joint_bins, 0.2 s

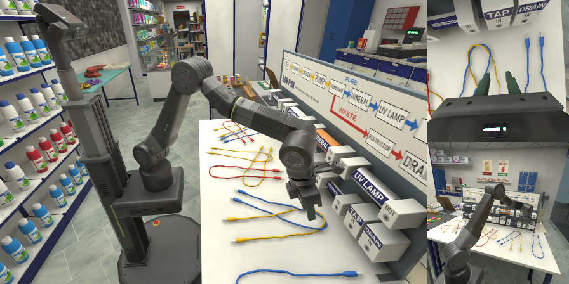R joints 33 43 60 9 61 -31, 593 -380 136, 29 -2 -96, -8 -100 0, 35. Torso joints 387. Base. Camera 305 -789 635, 4 86 -51, 100 -7 -5

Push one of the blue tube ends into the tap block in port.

137 150 98 132 133 120 80 128 128 128 128
